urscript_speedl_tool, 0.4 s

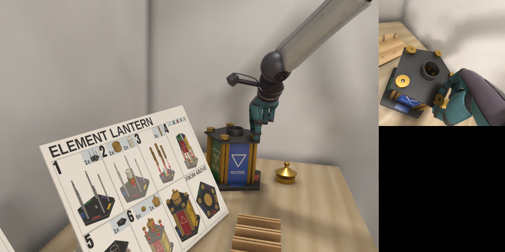R 200 289 993, 0 100 0, 0 0 100, 15, tips 15 26 124, 17 67 125, 7 45 69, -10 42 62, -21 40 56. Base. Camera 1255, 1 26 97, 100 -3 0

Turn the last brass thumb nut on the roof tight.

speedl(in_tool([0.000, 0.000, 0.000, 0.00, 0.00, 0.00]), a=5)
rq_move(253)
set_thumb([-0.023, 0.027, 0.000])
set_index([0.025, -0.025, 0.000])
set_middle([0.000, 0.000, 0.000])
set_ring([0.000, 0.000, 0.000])
set_little([0.000, 0.000, 0.000])
set_base([0.000, 0.000, 0.000])
